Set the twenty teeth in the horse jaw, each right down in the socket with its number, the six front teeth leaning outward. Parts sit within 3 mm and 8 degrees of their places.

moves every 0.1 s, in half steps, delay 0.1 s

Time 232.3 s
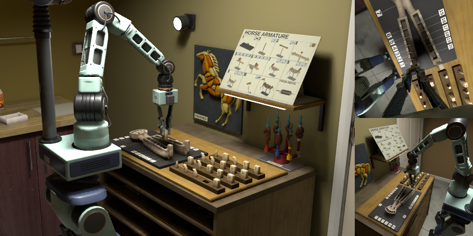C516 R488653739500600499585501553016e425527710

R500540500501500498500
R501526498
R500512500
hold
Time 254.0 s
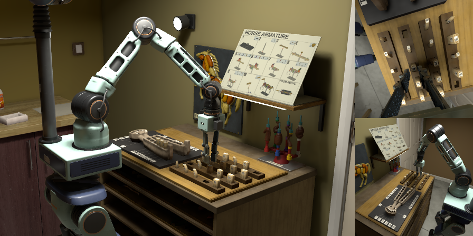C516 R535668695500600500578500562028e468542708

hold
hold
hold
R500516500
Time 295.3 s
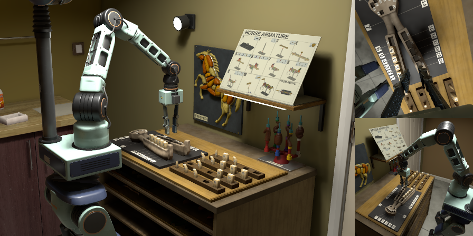C516 R497656755501600500584499555028e434535721

R595500462501496498500
R596500460501496498500
R596500460501496498500
R597500461501496498500
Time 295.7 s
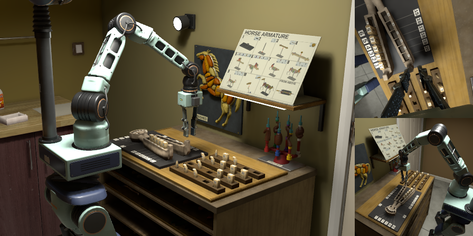C516 R515656748501600500582499557028e447539722

R595500462500494500500
R595504462
R595510462501496498500
R584524466
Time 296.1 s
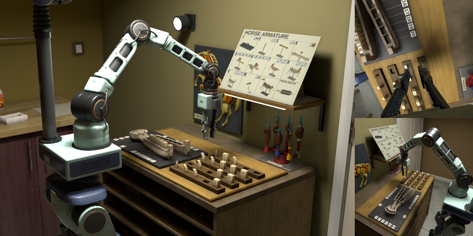C516 R539656738500600500580500560028e462547721

R570538472501498498500e554548500
R546548480499498497500
R522548491
R505534498
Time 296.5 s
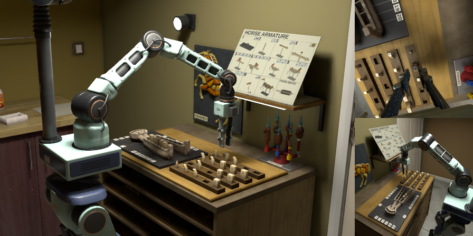C516 R554664731500600500579500562028e475557720

R502522501
hold
hold
hold
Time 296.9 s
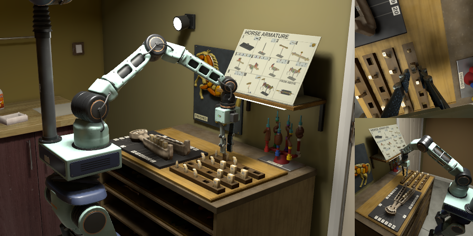C516 R555669731501600500578499562028e476559721

hold
R500518500
R500534500
R499534497
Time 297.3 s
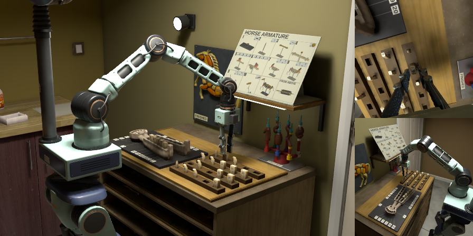C516 R555672731501600500578499562028e477560721

R499524497
R500514500
hold
hold
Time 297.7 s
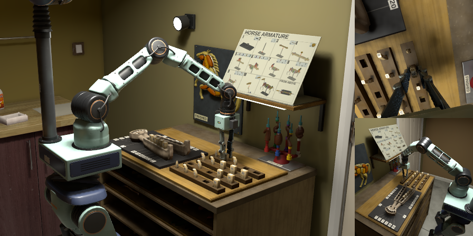C516 R555676731501600500578499562028e478563722

R500498500500500500472
hold
hold
hold
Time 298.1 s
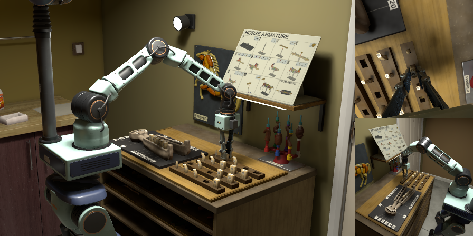C516 R555676731501600500578499562017e478563722

hold
hold
hold
hold
R500486500
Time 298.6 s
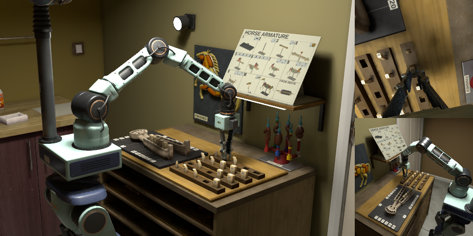C516 R555676731501600500578499562016e478563722

R498468499
R496440500
R491418504
R474406512
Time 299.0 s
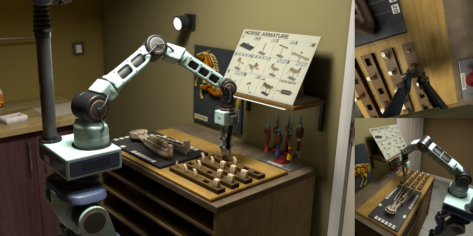C516 R555669731501600500578499562016e476559721

R456410521499502502500
R436430531499504502500
R419452538500504500500
R404474544500504500500
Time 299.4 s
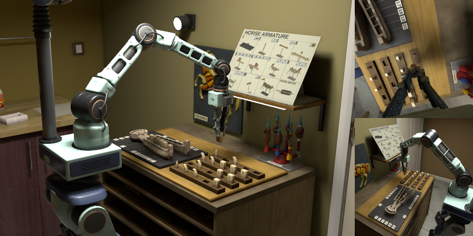C516 R546650735501600500579499561016e465547719

R402488545499504502500e427466508
R404498546499504502500
R404500546499504502500
R401500547499504502500
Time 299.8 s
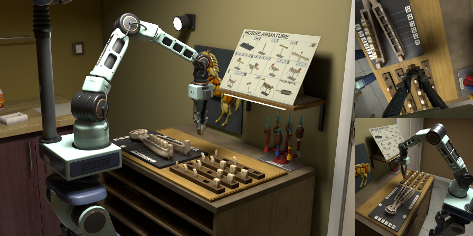C516 R527647744502600500581498559016e448538720

R402500545499504502500
R401500547500504500500
R402500545
R401500547502504501500
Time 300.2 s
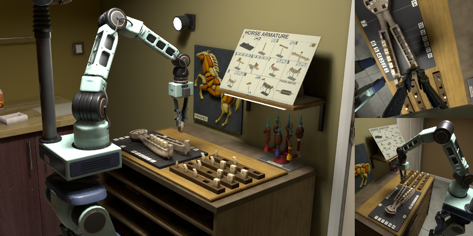C516 R503647756502600500583498556016e435533719

R402502545501504503500
R404504544499504502500
R407510543
R421520537
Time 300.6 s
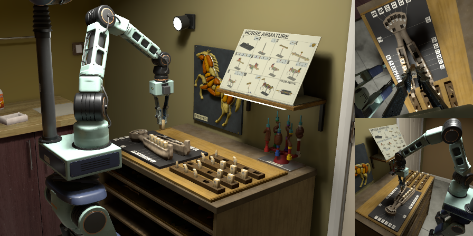C516 R481647766502600500585498553016e424531717

R442532527e471512517
R468544515
R488550505
R500540500
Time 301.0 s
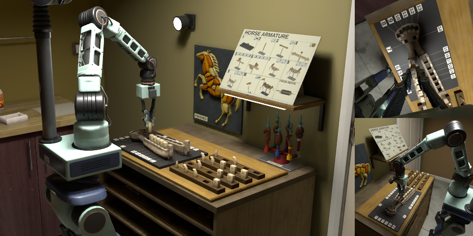C516 R468654772502600500585499553016e417533720

R503524499
R500510500500502500500
hold
R500500500
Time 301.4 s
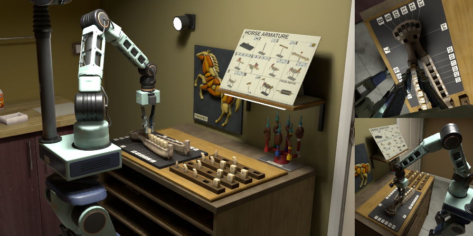C516 R468660772501600500585499553016e418535724

hold
hold
R500504500
R502510501
R502520501501500498500
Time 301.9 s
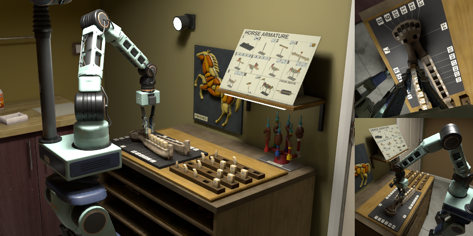C516 R468661772501600500585499552016e418536724

R500526500
R500524500
R500518500
R500508500
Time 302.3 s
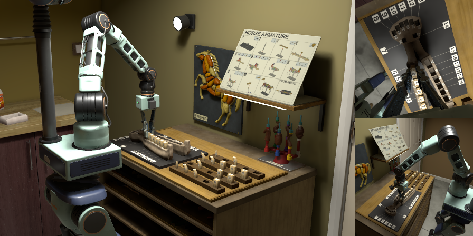C516 R468666773502600500585498552016e419537726

hold
hold
R500500500500500500500
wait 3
R500500500500500500512
hold
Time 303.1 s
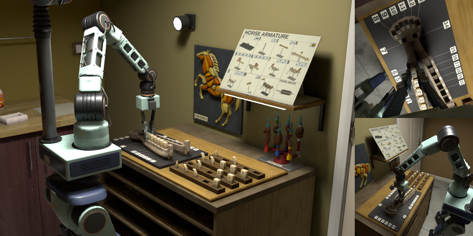C516 R468666773502600501585498552016e419538726

hold
hold
hold
hold
R500490500500500500495
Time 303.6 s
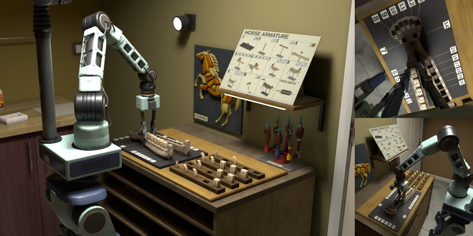C516 R468666773502600501585498552028e419538726

R500476500
R506464496
R520458492500498500500
R549466482500494500500
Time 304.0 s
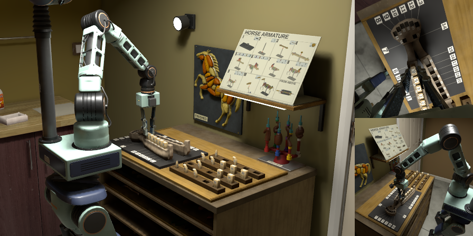C516 R469661772502600501585498552023e419535724

R577478471500490500500
R593488466499480502500
R600494465499474502500
R600500465500472500500
